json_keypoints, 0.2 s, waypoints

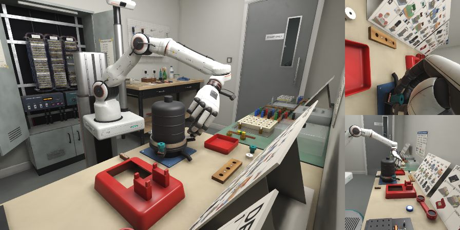R 635 153 89, -37 -43 -82, 76 -65 0, 21, tips 21 45 177, 34 88 179, 9 87 178, -14 57 94, -31 55 84. Base. Camera 1123 -361 361, -74 61 -29, 63 77 1
{"arm": {"points": [680.1, 205.2, 187.5, 619.8, 166.9, 88.9, 651.1, 140.1, 88.8], "thumb": [20.6, 45.0, 177.2], "index": [33.9, 87.7, 178.6], "middle": [8.6, 87.4, 178.5], "ring": [-13.8, 57.1, 93.6], "little": [-30.5, 55.1, 84.2]}, "base": [0.0, 0.0, 0.000]}

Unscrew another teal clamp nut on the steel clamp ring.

{"arm": {"points": [690.4, 195.9, 185.7, 627.4, 163.3, 88.0, 643.4, 143.1, 87.9], "thumb": [21.2, 48.4, 176.2], "index": [33.5, 84.8, 178.1], "middle": [8.5, 83.3, 178.3], "ring": [-13.9, 57.4, 94.1], "little": [-30.3, 55.2, 84.5]}}
